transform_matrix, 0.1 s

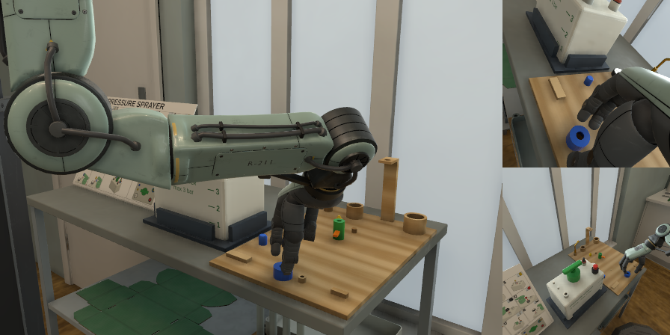R 305 235 55, -17 -2 -98, -13 99 1, 44, tips 19 25 149, 31 88 151, 8 88 150, -13 49 79. Base. Camera 301 -458 385, -7 97 -24, 100 7 -1
matrix: -0.976 -0.130 -0.175 0.305 -0.129 0.991 -0.017 0.235 0.175 0.006 -0.984 0.055; gripper: 0.044; thumb: 0.019 0.025 0.149; index: 0.031 0.088 0.151; middle: 0.008 0.088 0.150; ring: -0.013 0.049 0.079
base: 0.000 0.000 0.000

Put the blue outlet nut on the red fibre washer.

matrix: -0.976 -0.130 -0.172 0.305 -0.128 0.991 -0.025 0.234 0.174 -0.003 -0.985 0.054; index: 0.031 0.088 0.150; ring: -0.013 0.049 0.080
